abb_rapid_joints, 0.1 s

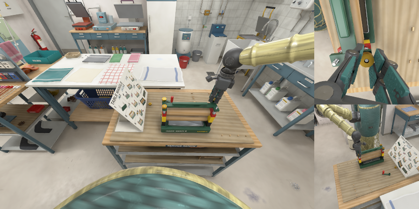R joints 142 39 34 115 -59 -61 153, 667 -228 247, 1 1 -100, 97 -26 1, 22. Torso joints 663. Base. Camera 129 13 684, 69 12 -71, 18 -98 0
MoveAbsJ [141.5,38.6,33.9,114.6,-58.9,-60.9,153.1], vmax, fine, tool0;
g_MoveTo 22.0;
Set_torso [663.3];
Set_base [0.0,0.0,0.0];

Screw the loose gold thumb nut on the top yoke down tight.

MoveAbsJ [142.4,37.3,32.2,114.5,-57.7,-59.5,164.2], vmax, fine, tool0;
g_MoveTo 16.2;
